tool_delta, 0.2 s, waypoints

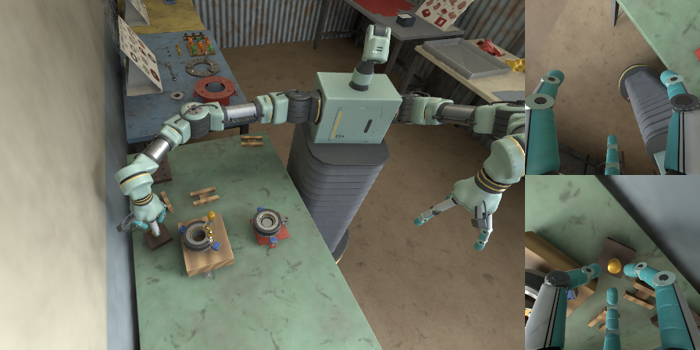R -293 837 485, 0 100 0, -53 1 85, 39, tips 0 -27 147, 24 14 147, -23 13 146. L 527 596 394, 0 100 0, -100 0 -7, 142, tips 0 82 147, 71 -41 147, -71 -41 147. Base. Camera 928, 6 75 65, 100 -7 0

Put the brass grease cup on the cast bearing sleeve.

R504505506500500496501i500500500m500500500 L500500500500500500500 B500500500
